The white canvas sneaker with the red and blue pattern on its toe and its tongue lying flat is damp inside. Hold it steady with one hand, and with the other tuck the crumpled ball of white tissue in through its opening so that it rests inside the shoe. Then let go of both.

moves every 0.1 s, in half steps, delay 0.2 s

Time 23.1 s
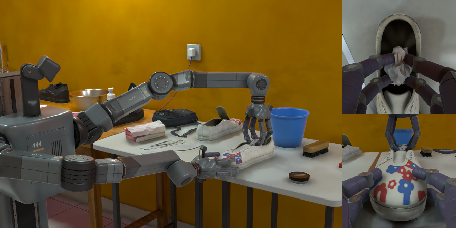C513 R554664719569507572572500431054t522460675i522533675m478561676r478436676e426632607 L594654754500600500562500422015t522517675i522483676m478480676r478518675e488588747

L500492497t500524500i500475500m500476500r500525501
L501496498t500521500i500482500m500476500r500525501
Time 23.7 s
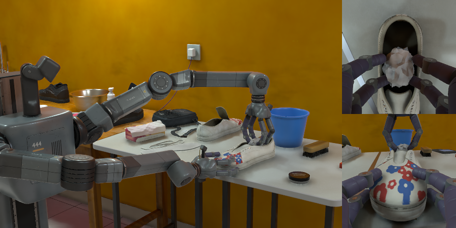C513 R555664719570507571572500430054t522460675i522533675m478561676r478436676e426632607 L595653754501600500562500422048t522534673i522467674m478474673r478529673e487587747

Lt500522503i500478502m500461501r500535501
L496484499t500510501i500473502m500454499r500545500
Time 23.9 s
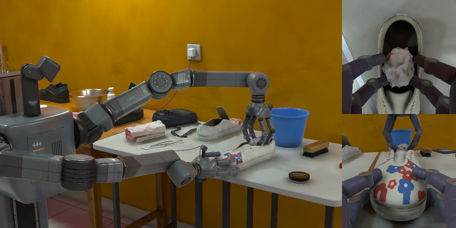C513 R555664719570507571572500430054t522460675i522533675m478561676r478436676e426632607 L595653754501600501562500422053t522537673i522466673m478474673r478529674e487587747

Lt500492501i500472502m500452498r500551500
Lt500489500i500471502m500449497r500556499
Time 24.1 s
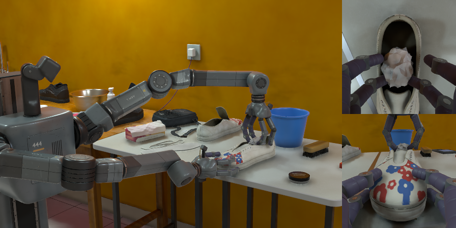C513 R555664719570507572572499430053t522461675i522533675m478560676r478436676e426632607 L595652754501600502562501422077t522558676i522462673m478470674r478525672e487587747

R497502495 Li500470502m500447496r500561498
Lt500495500i500469503m500444496r500566497
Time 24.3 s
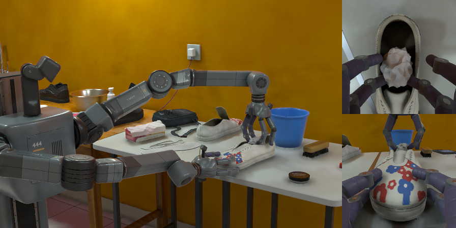C513 R555664719569507572572499430053t522461675i522533675m478560676r478436676e426632607 L595652754501600502563501422074t522553676i522461673m478469674r478524672e487586747

Li500468503m500442495r500567497
Li500466502m500441495r500569496
